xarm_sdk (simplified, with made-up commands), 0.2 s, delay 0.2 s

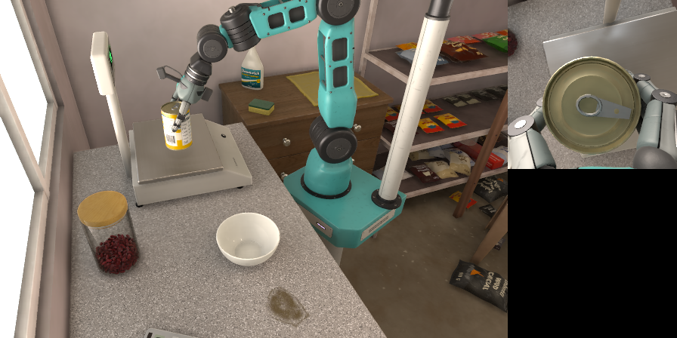R 398 -234 222, 41 -25 -88, -54 -84 0, 67, tips 0 -41 121, 19 34 123, 0 40 123, -19 38 123. Camera 814 589 732, -51 -61 -60, -77 64 0
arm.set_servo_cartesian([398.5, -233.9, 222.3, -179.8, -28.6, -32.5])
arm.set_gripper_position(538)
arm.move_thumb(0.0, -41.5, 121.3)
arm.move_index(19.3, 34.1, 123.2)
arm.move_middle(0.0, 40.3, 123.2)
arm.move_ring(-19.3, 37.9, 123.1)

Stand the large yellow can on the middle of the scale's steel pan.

arm.set_servo_cartesian([379.5, -298.1, 212.8, -180.3, -29.0, -39.1])
arm.set_gripper_position(419)
arm.move_thumb(0.0, -4.5, 112.2)
arm.move_index(19.3, 12.2, 119.2)
arm.move_middle(0.0, 18.3, 121.2)
arm.move_ring(-19.3, 14.9, 119.9)
